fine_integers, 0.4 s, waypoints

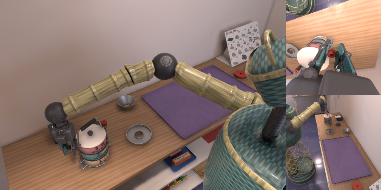R 669 438 235, -1 0 -100, 63 77 0, 26. Base. Camera -46 583 1087, 59 -49 -65, -65 -76 -3
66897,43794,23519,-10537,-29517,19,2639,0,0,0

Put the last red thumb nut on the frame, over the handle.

68410,42427,23108,-10539,-29516,25,33,1,0,4
